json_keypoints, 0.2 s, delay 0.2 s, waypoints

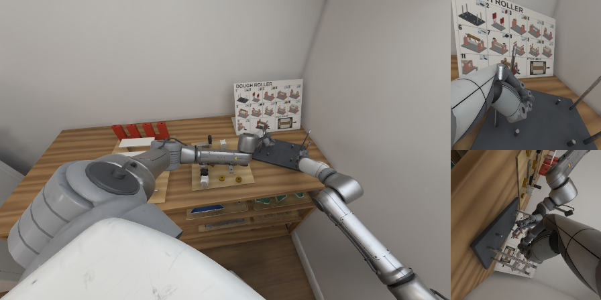R 722 43 120, 91 23 -35, -25 97 0, 0, tips 19 52 131, 27 57 136, 6 45 130, -11 51 130. L 775 218 71, 49 -57 -66, -78 -63 -4, 0, tips 17 -41 129, 26 -51 135, 6 -48 133, -11 -51 132. Base. Head 36 47. Camera 113 50 691, 55 40 -73, 59 -81 0
{"right": {"points": [613.0, 15.0, 161.9, 724.6, 32.9, 120.5, 719.7, 52.3, 120.4], "thumb": [19.0, 51.7, 131.1], "index": [26.9, 57.4, 136.3], "middle": [5.7, 44.9, 130.4], "ring": [-11.1, 51.0, 129.9]}, "left": {"points": [716.0, 286.4, 150.9, 766.9, 212.0, 71.0, 782.4, 224.5, 71.8], "thumb": [17.4, -40.6, 128.8], "index": [25.6, -51.4, 134.8], "middle": [5.9, -47.8, 133.3], "ring": [-11.1, -51.0, 131.6]}, "base": [0.0, 0.0, 0.000], "head": [0.630, 0.819]}

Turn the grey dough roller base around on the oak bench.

{"right": {"points": [614.9, 14.8, 160.6, 726.6, 32.5, 119.2, 721.7, 51.9, 119.2], "thumb": [17.6, 44.4, 131.2], "index": [25.6, 55.0, 135.9], "middle": [5.7, 53.4, 134.8], "ring": [-11.1, 54.0, 130.9]}, "left": {"points": [728.7, 280.3, 151.9, 773.2, 206.6, 67.7, 789.0, 218.9, 67.7], "thumb": [23.5, -70.1, 115.1], "index": [20.7, -35.1, 126.2], "middle": [5.2, -41.3, 129.0], "ring": [-11.1, -51.7, 131.6]}, "base": [-0.2, 0.1, 0.001], "head": [0.628, 0.819]}
